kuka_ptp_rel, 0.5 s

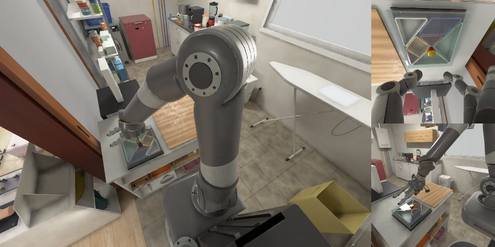R joints 12 13 46 131 -59 22 -19, 513 234 192, 45 15 -88, -8 99 12, 51, tips 0 -38 176, 30 125 157, 0 35 178, -30 125 157. Torso joints 792. Base. Camera 9 127 815, 57 -24 -78, -39 -92 0

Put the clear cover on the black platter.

PTP_REL {A1 8.46, A2 -6.21, A3 7.34, A4 2.55, A5 14.56, A6 -0.83, A7 -12.59}
GRIP(50.2)
